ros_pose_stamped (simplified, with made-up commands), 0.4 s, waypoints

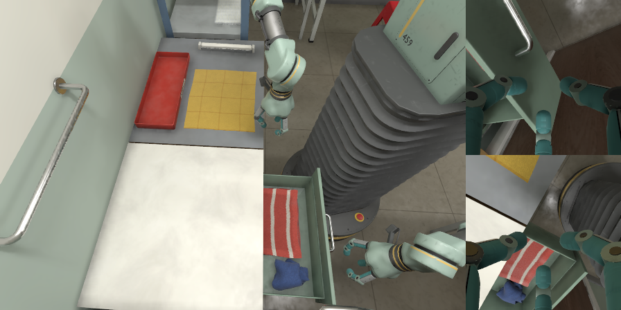R 409 -40 891, 0 0 -100, -97 25 0, 41, tips 0 -28 146, 25 15 146, -25 14 147. L 275 401 774, 29 -9 -95, -93 22 -31, 41, tips 0 28 147, 24 -14 146, -25 -14 146. Base. Camera 628 407 1556, -9 -48 -88, -98 20 -1
right_pose: {position: {x: 0.4094, y: -0.0401, z: 0.8909}, orientation: {x: 0.611, y: -0.792, z: 0.001, w: 0.002}}
right_gripper: {position: 0.0408}
right_thumb: {thumb_x: 0.0000, thumb_y: -0.0283, thumb_z: 0.1464}
right_index: {index_x: 0.0245, index_y: 0.0145, index_z: 0.1463}
right_middle: {middle_x: -0.0245, middle_y: 0.0142, middle_z: 0.1467}
left_pose: {position: {x: 0.2753, y: 0.4014, z: 0.7737}, orientation: {x: -0.612, y: 0.775, z: -0.127, w: 0.090}}
left_gripper: {position: 0.0405}
left_thumb: {thumb_x: 0.0000, thumb_y: 0.0284, thumb_z: 0.1466}
left_index: {index_x: 0.0245, index_y: -0.0139, index_z: 0.1463}
left_middle: {middle_x: -0.0246, middle_y: -0.0139, middle_z: 0.1464}
base: {forward: 0.0000, left: 0.0000, turn_left: 0.000}

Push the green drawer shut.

right_pose: {position: {x: 0.4102, y: -0.0402, z: 0.8906}, orientation: {x: 0.611, y: -0.792, z: 0.001, w: 0.003}}
right_gripper: {position: 0.0409}
right_thumb: {thumb_x: 0.0000, thumb_y: -0.0280, thumb_z: 0.1462}
right_index: {index_x: 0.0243, index_y: 0.0145, index_z: 0.1462}
right_middle: {middle_x: -0.0246, middle_y: 0.0141, middle_z: 0.1468}
left_pose: {position: {x: 0.2998, y: 0.3964, z: 0.7147}, orientation: {x: -0.602, y: 0.782, z: -0.130, w: 0.096}}
left_gripper: {position: 0.0403}
left_thumb: {thumb_x: 0.0000, thumb_y: 0.0282, thumb_z: 0.1465}
left_index: {index_x: 0.0249, index_y: -0.0144, index_z: 0.1463}
left_middle: {middle_x: -0.0244, middle_y: -0.0146, middle_z: 0.1463}
base: {forward: -0.0001, left: 0.0000, turn_left: 0.000}
